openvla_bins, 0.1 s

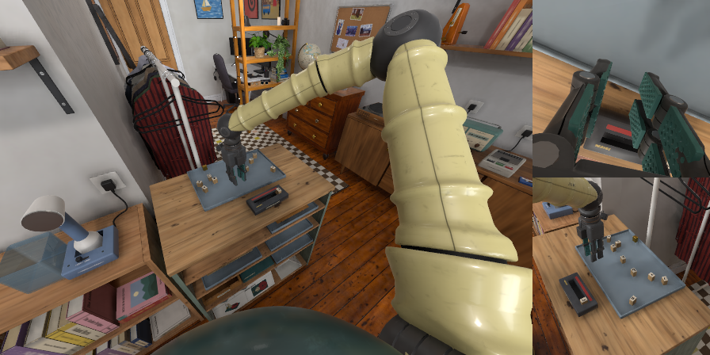R -123 -1 785, 1 75 66, 77 -43 48, 31. Camera 613, 0 -75 -66

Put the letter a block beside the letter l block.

114 127 129 128 154 152 70
